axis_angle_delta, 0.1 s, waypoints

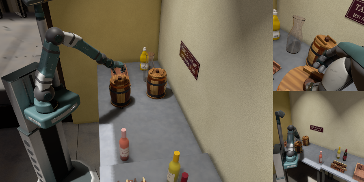R 184 553 285, -23 31 -92, 63 77 10, 35, tips 16 21 124, 24 71 125, 6 71 125. Base. Camera 1109 -609 1169, -44 68 -58, 83 55 1

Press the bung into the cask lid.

position: -1.2 -1.3 2.9; rotation: 0.05 0.00 1.00 0.7; gripper: 3.5; thumb: 0.0 0.0 0.0; index: 0.0 0.1 0.0; middle: 0.0 0.1 0.0
base: 0.0 0.0 0.0
